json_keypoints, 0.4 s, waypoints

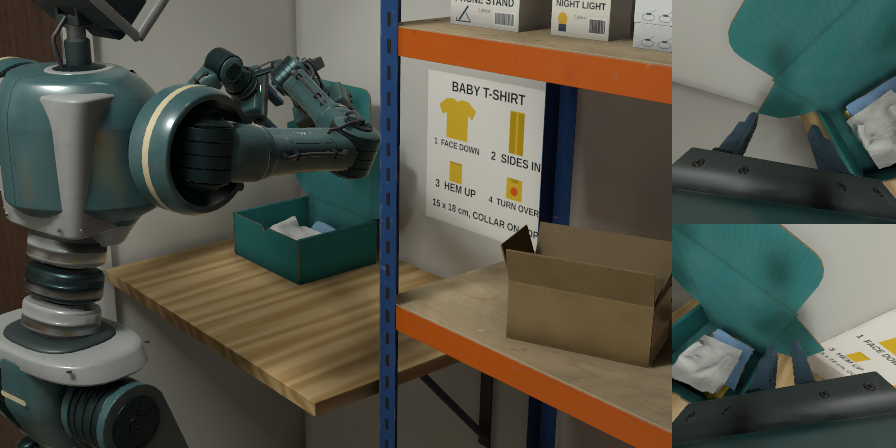R 657 -11 291, 75 -7 -66, 37 -79 50, 20. L 702 224 289, 77 3 -64, -56 -44 -70, 70. Base. Camera -893 -1229 754, 74 60 -31, 63 -78 -1
{"right": {"points": [566.9, -2.6, 370.2, 649.2, 5.0, 281.0, 663.9, -26.2, 300.7]}, "left": {"points": [609.8, 220.3, 365.7, 676.9, 204.4, 257.7, 727.5, 243.9, 320.8]}, "base": [0.0, 0.0, 0.000]}

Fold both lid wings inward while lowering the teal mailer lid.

{"right": {"points": [568.3, -3.0, 369.2, 650.4, 4.6, 279.8, 665.1, -26.6, 299.5]}, "left": {"points": [610.6, 219.5, 364.7, 677.6, 203.9, 256.6, 728.3, 243.2, 319.8]}, "base": [17.7, 8.4, -0.039]}
